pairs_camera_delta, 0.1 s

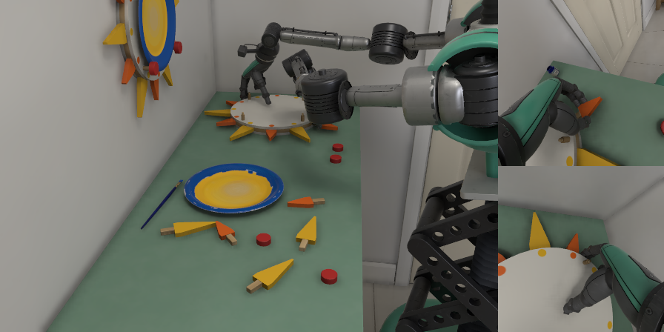R 23 -210 1639, 16 93 32, -61 -16 78, 96, tips 15 -12 123, 24 106 124, 6 107 126, -10 40 66, -21 39 60. L 215 -126 1493, 3 89 45, -69 35 -63, 24, tips 15 -27 124, 24 -66 125, 6 -67 125, -10 -43 56, -22 -41 51. Base. Camera 603, -3 -89 -46

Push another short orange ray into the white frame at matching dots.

R: position x=+2 y=+1 z=+0 thumb thumb_x=+0 thumb_y=+0 thumb_z=+0 index index_x=+0 index_y=+0 index_z=+0 middle middle_x=+0 middle_y=+0 middle_z=+0 ring ring_x=+0 ring_y=+0 ring_z=-1 little little_x=+0 little_y=+0 little_z=+0 | L: position x=-2 y=-2 z=+2 rotation rx=+0.1 ry=-0.1 rz=+0.1 grip=-15 thumb thumb_x=-2 thumb_y=-24 thumb_z=-8 index index_x=-1 index_y=+11 index_z=-3 middle middle_x=+0 middle_y=+10 middle_z=-4 ring ring_x=+0 ring_y=+0 ring_z=+1 little little_x=+0 little_y=+0 little_z=+0 | base forward=+0 left=+0 turn_left=+0.0
